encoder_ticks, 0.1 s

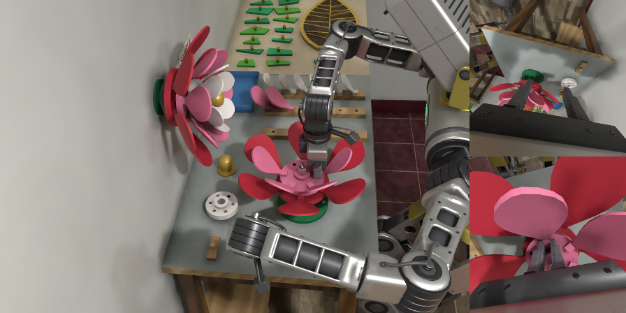R joints 103 -2 -92 89 104 -88 -98, 354 94 134, -1 0 -100, -15 99 0, 12. L joints 132 77 -121 81 -49 93 104, 420 400 215, 8 -56 -83, 99 13 0, 60. Torso joints 308. Base. Camera 209 1012 1086, 27 -67 -69, -95 -28 -10
3225,2029,1000,3061,3235,1049,930,12,3549,2920,666,2969,1491,3109,3235,60,308,0,0,2048

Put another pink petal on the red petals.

3219,2029,995,3063,3229,1054,932,9,3549,2920,666,2969,1491,3109,3235,60,308,0,0,2048
